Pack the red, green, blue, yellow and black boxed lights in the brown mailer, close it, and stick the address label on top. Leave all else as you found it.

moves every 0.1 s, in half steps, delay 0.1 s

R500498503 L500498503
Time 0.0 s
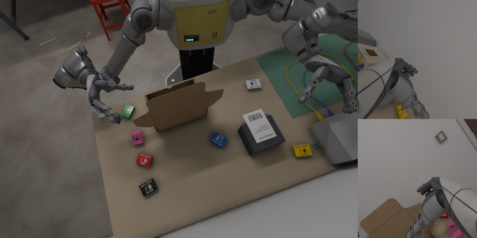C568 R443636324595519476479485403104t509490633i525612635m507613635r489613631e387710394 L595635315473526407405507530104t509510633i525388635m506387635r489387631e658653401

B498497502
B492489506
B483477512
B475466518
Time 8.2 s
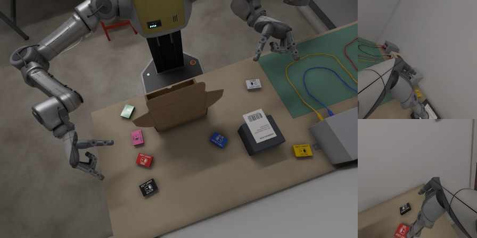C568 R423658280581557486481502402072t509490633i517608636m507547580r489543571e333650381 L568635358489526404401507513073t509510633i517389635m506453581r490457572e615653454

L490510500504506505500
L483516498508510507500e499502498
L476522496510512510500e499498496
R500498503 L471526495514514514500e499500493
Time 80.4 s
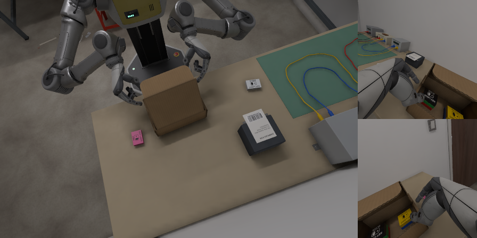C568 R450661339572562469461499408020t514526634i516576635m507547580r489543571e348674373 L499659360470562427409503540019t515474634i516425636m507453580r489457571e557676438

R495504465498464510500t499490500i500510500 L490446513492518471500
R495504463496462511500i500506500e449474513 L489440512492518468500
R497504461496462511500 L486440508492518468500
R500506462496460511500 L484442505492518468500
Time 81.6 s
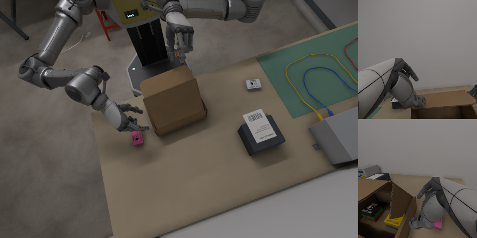C568 R451667318561577518538491408040t512513634i516589635m507547580r489543571e335658374 L485628356492567426450561561031t513482634i516417636m507453580r489457571e556642429

R520514468492462506500 L443490458499520467500
R527516473492464506500 L443498458500522469500
R532518482492468506500 L441506455502522470500
R536520494493478503500 L441512455503522472500e468486477
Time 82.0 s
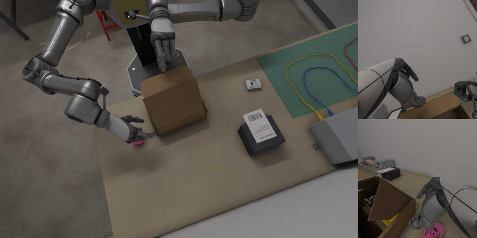C568 R455670312551581530562489423040t512513634i516589635m507547580r489543571e345655369 L474626347499568427474571566031t513482634i516417636m507453580r489457571e550635423

R531518503494486502500 L445516457503520475500e470490478
L457520466502514483500e475500482
R503500507 L469526481501510492500e482512487
R496498514 L484532503e496520495
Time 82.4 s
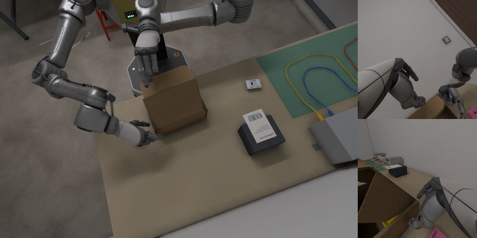C568 R460674311545583533571488431040t512513634i516589635m507547580r489543571e353656367 L463629337503570428496572569031t513482634i516417636m507453580r489457571e543632418

R495498519 L491538520
R495498517 L491546533
R498496510 L489550534
R499498506 L490550529500500500500t500502500
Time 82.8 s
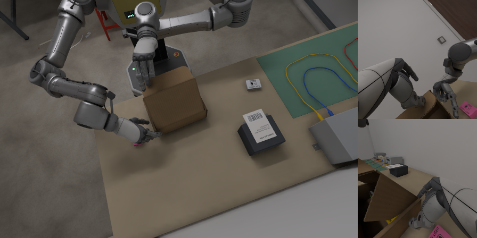C568 R460674313545583532571488431040t512513634i516589635m507547580r489543571e350657368 L460636339502570428498572570030t513481634i516417636m507453580r489457571e543637418

R499498506 L492548519e499532498
R499498506 L498548510t500503500e500528500
R499496506 L502542499t499504500e501528502
R499498508 L505534491e503526503
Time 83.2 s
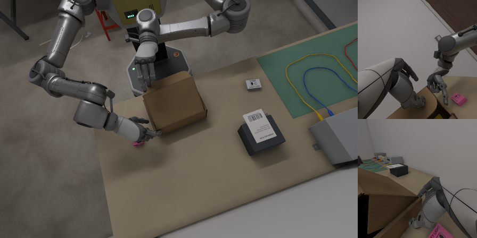C568 R459674314545583532571488431040t512513634i516589635m507547580r489543571e350657368 L458647344502569428498572569029t513480634i516417636m507453580r489457571e542643417

R499500508 L509528482e507518505
R499498508 L512522477e507512505
Ri500498500 L512524480t500502500e508522507
Ri500496500 L511526488e504522505
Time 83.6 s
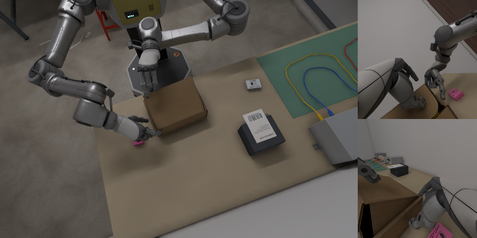C568 R459674315546583532571488431041t512513634i516592635m507547580r489543571e349657368 L459653341502570428498572570032t513483634i516417636m507453580r489457571e543647418

R502500506i501495500 L509532498
Ri501494500 L505528503502500499500t500499500
L501522507504502499500t500498500
R501498504i501493501 L499518511508502501500t500498500
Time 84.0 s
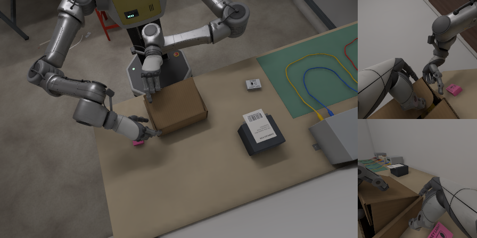C568 R459674315546583532571488430042t512512634i515593635m507547580r489543571e348657369 L460658339502570429498571570034t513485634i516417636m507453580r489457571e544651419

Ri502492501 L499514511516504500500t500497500
R501498502 L500512510526504500500m499500501
R503500500i502492500 L500510513533506499500t500499500i500502500e507466502
R505500496 L498510514538508500500t500494500i501510499m500500499r500500499e508460504
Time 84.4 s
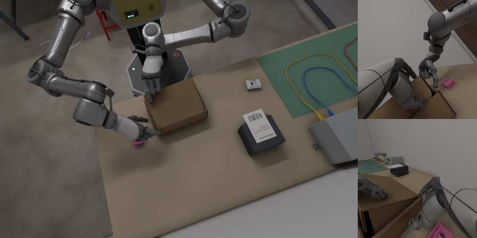C568 R459674315546583532571488430041t512512634i516591636m507547580r489543571e349657368 L460663342501578437500563578033t513483634i516415636m507453580r489457571e544650419

R506498495i501494499e513500497 L497514515534508501500t500494499m500500497r500500497e504466502
R505498493e516500495 L497518515523504500500t500494499m500500496
R504498492i499503500e516500495 L498522514513502500500t500503500i500497500m500500502r500500501
R505498491i499505501e516498495 L498524510t499506501m500500502
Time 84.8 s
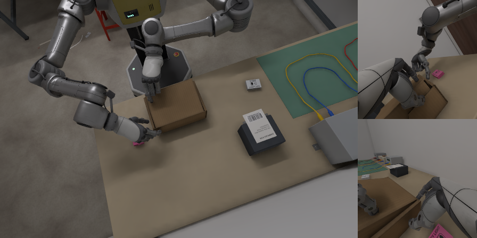C568 R459674314546583533571488431037t512512634i517583635m507547580r489543571e350656368 L459666345498589455503545589024t514477633i517420635m506453577r489456569e545643419

R507498492i499505500 L499522506t499506501i500496500m500500503
R505498493 L500518503t500502500i500498500
R502498496 L500512503
hold
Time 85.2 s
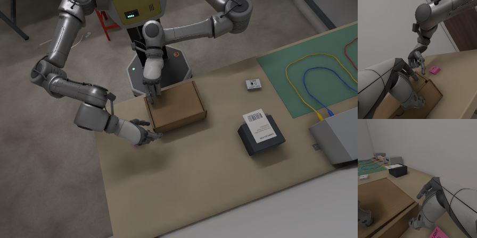C568 R460674312545583533571488431039t512512634i516589635m507547580r489543571e352656367 L459671346498591458504542590032t513482634i516415635m506453580r489456571e545646419

hold
hold
R492484499500502500500t500501500i500497500 L507478502t500497500i500503500
R482468497502504499500t501505500i500493500 L521456504497496500500t501494500i500506500
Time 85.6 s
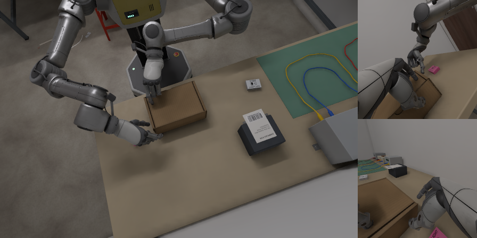C568 R460674311545583532571488431040t512512634i516589635m507547580r489543571e352656367 L459671347498591458504543590032t513482634i516414635m506453580r489456571e545647419

R478452508506512498500t501508500i500490500 L549442507492490499500t501491500i500509500
R476448522509520495500t502509500i500489500 L579446508487486500500t501491500i500511500e549480538
R478450533511528494500t501508500i500490500 L602456508484484500500t500499500i501502500e561486553
R480456539511530494500t501507500i500496500 L612470502483482498500t500494499i501507499m500500498r500500498e562500558
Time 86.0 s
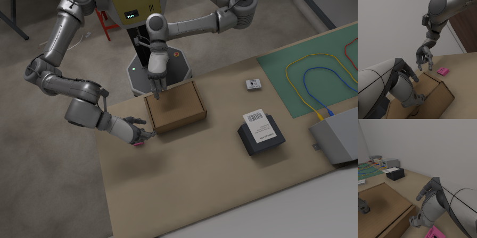C568 R456666312550581532565490425028t513519634i516579635m507547580r489543571e347652368 L468662347500588453499547588020t515474634i516423635m506453580r489456571e551642424

R484462541512528493500t500500499 L613486494486484498500t500501500i500501500m500499500r500500501e559510560
R486464534512524493500t500503499i500494499 L612490486486486498500t500498500i499503500r500500501e555512561
R489470527509518495500t500501500i500499500e488496504 L613494481486488498500m500500501r500500501e549514561
R492478522505512496500t501503500i500499500e485492507 L612498476486490498500t501492498i501508498m500500498r500500498e545516559
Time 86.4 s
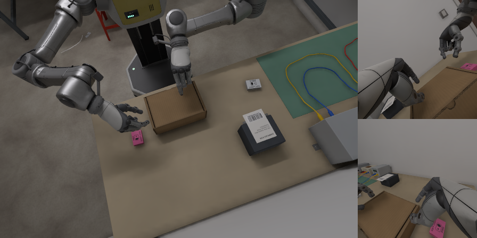C568 R453658319559576527548493413021t514524634i516574635m507547580r489543571e337650372 L491658345507583445490556582016t515472634i517426635m507453579r489457571e563642436

R496488514503506497500t501503501e493496503 L611504472487490497500t500499500i500502500m500500501r501500500e537518555
Rt500504499i500496499e500498500 L610508471487490497500t500498500i500503500m500500501e530520547
Rt500510498i501489498m500500497r500500498 L611510472487490497500t500494499i501506499m500500498r500500498e525524544
R500500500500500500500t499500500i500501500m500500501r500500501 L611512475487490497500t499503501i499498501m500500501r499500500e524524545
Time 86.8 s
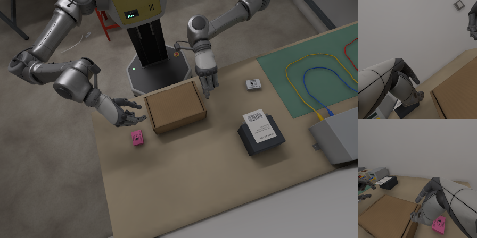C568 R452655322562574525543495410017t515527634i517573635m507547580r489543571e335649373 L511658340511578439486562577011t516468633i517430635m507453579r489457571e571645448

Rt500504500i500498500m499500500r500500499 L610516478486488496500t499503501i499497501m500500501e519528539
Rt499496501i499506501m500500502r500500501 L606520479485488497500r500500502e514534533
R500498503i499503501r500500501 L601530475486488496500e506540521
L592536474489488496500e500542510
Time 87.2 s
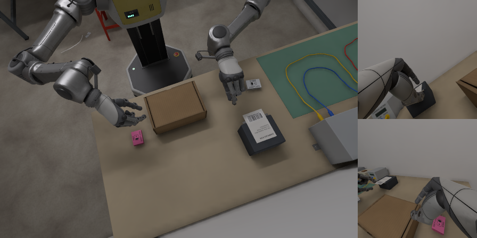C568 R452655322562574525543495410010t516532634i517569635m507547580r489543570e335649373 L537661334519572433481570569013t515470634i516429636m507453580r489457571e575650457

L565538476492492496500e496540501
L539534481494496499500e493532495
L515522490
hold
